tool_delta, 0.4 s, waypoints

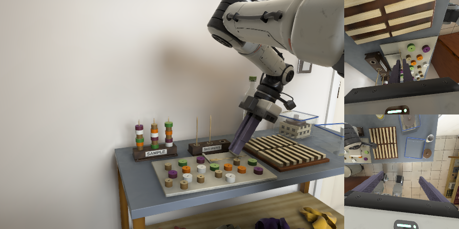R 520 44 651, 0 100 0, 99 0 14, 128. L 189 297 695, -48 86 -13, 27 0 -96, 9. Base. Camera 343, 0 26 96, 100 1 0

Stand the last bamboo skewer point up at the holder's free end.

R500500500 L511500516500500500501 B500500500
